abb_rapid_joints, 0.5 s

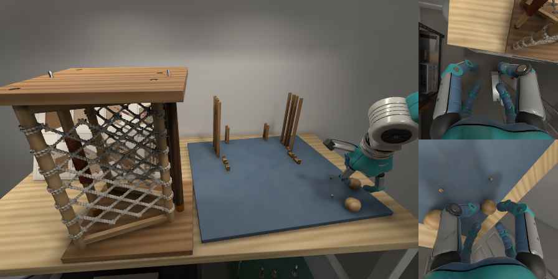R joints 47 71 -82 88 47 -53 146, 464 -531 60, 29 -35 -89, -14 -94 32, 44, tips 0 -29 123, 29 0 123, 0 29 123, -28 0 123. L joints 86 69 -101 128 -120 59 38, 423 253 219, 36 -3 -93, 61 -75 25, 46, tips 0 30 123, 30 0 123, 0 -30 123, -30 0 123. Torso joints 569. Base. Head -17 27. Camera 163 -27 393, 85 -26 -45, -29 -96 0
T_ROB_R: MoveAbsJ [47.1,70.6,-82.3,87.8,46.8,-53.0,146.1], vmax, fine, tool0;
T_ROB_R: g_MoveTo 43.9;
T_ROB_R: Set_thumb [0.0,-28.6,123.1];
T_ROB_R: Set_index [28.7,0.0,123.3];
T_ROB_R: Set_middle [0.0,28.7,123.0];
T_ROB_R: Set_ring [-28.4,0.0,122.9];
T_ROB_L: MoveAbsJ [85.9,68.8,-101.2,127.6,-120.4,58.8,38.2], vmax, fine, tool0;
T_ROB_L: g_MoveTo 46.3;
T_ROB_L: Set_thumb [0.0,30.1,123.1];
T_ROB_L: Set_index [29.8,0.0,123.2];
T_ROB_L: Set_middle [0.0,-29.6,123.3];
T_ROB_L: Set_ring [-29.7,0.0,123.4];
Set_torso [569.3];
Set_base [0.0,0.0,0.0];
Set_head [-17.0,27.0];

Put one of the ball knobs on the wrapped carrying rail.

T_ROB_R: MoveAbsJ [46.8,66.5,-84.4,79.6,47.5,-48.5,144.4], vmax, fine, tool0;
T_ROB_R: g_MoveTo 43.7;
T_ROB_R: Set_index [28.6,0.0,123.3];
T_ROB_R: Set_middle [0.0,28.8,122.9];
T_ROB_R: Set_ring [-28.5,0.0,122.9];
T_ROB_L: MoveAbsJ [85.9,68.8,-101.2,127.6,-120.3,58.8,38.1], vmax, fine, tool0;
T_ROB_L: g_MoveTo 45.5;
T_ROB_L: Set_thumb [0.0,30.0,123.0];
T_ROB_L: Set_index [30.3,0.0,123.2];
T_ROB_L: Set_middle [0.0,-29.5,123.5];
T_ROB_L: Set_ring [-29.7,0.0,123.5];
